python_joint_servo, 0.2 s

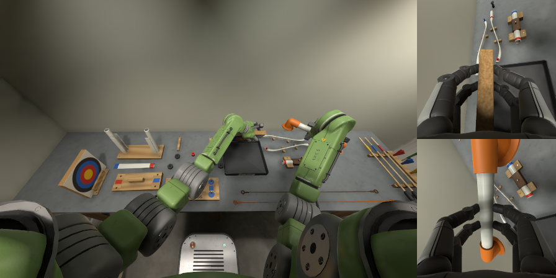R joints 31 -10 69 67 143 101 -24, 557 -514 331, 52 -43 -74, -57 47 -67, 18, tips 18 -17 146, 18 17 145, -18 17 145, -18 -17 146. L joints -33 35 19 44 45 -68 37, 638 -275 225, 33 -66 -68, -90 -1 -43, 17, tips 19 15 145, 18 -18 146, -18 -18 146, -18 15 146. Torso joints 825. Base. Head 0 52. Camera 110 -2 845, 62 0 -78, 0 -100 0
right.servo_j([0.543, -0.176, 1.200, 1.175, 2.496, 1.762, -0.422])
right.gripper.move(0.018)
right.move_thumb(0.018, -0.017, 0.146)
right.move_index(0.018, 0.017, 0.145)
right.move_middle(-0.018, 0.017, 0.145)
right.move_ring(-0.018, -0.017, 0.146)
left.servo_j([-0.575, 0.617, 0.337, 0.772, 0.784, -1.195, 0.646])
left.gripper.move(0.017)
left.move_thumb(0.019, 0.015, 0.145)
left.move_index(0.018, -0.018, 0.146)
left.move_middle(-0.018, -0.018, 0.146)
left.move_ring(-0.018, 0.015, 0.146)
torso.move(0.825)
base.move(0.000, 0.000, 0.000)
head.move(0.001, 0.900)

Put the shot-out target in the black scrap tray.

right.servo_j([0.544, -0.177, 1.201, 1.177, 2.496, 1.763, -0.423])
right.gripper.move(0.003)
right.move_thumb(0.018, 0.020, 0.123)
right.move_index(0.018, -0.033, 0.104)
right.move_middle(-0.018, -0.033, 0.104)
right.move_ring(-0.018, 0.033, 0.110)
left.servo_j([-0.573, 0.648, 0.265, 0.721, 0.775, -1.093, 0.562])
left.gripper.move(0.002)
left.move_thumb(0.018, -0.013, 0.128)
left.move_index(0.018, 0.026, 0.117)
left.move_middle(-0.018, 0.026, 0.117)
left.move_ring(-0.018, -0.027, 0.118)
